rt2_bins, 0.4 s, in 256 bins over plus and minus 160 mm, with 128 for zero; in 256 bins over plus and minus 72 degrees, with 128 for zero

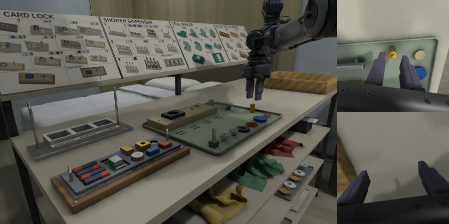R 428 -346 221, 0 0 -100, 0 100 0, 94. L 338 -32 71, 0 1 -100, -97 26 0, 30. Base. Camera -41 778 271, 70 -65 -29, -69 -73 -3

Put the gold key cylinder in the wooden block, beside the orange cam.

0 128 128 128 128 128 128 0 128 127 120 128 128 128 174 128 128 128
